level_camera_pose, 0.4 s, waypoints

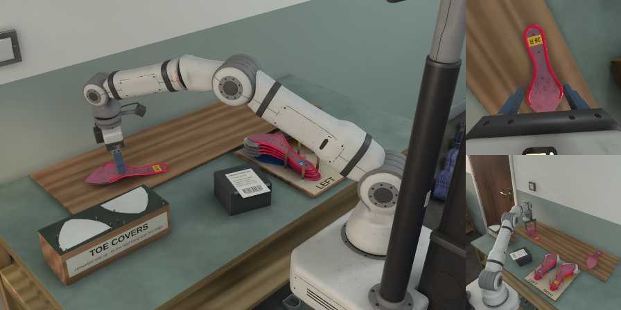R -310 762 1238, 9 99 8, 30 5 -95, 79. Base. Camera 833, 0 51 86, 100 -1 0
R423691559509599508530505405079 B500500500

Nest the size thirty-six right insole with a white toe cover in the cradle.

R422691559510599509528506404094
